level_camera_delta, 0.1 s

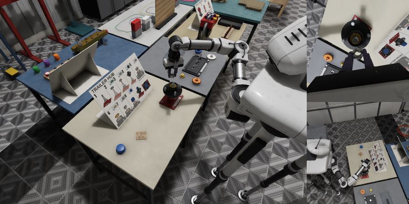R 116 733 832, 0 100 1, -96 0 -26, 28. Base. Camera 944, 0 77 64, 100 0 0

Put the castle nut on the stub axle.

R503511489500491500492 B500500500
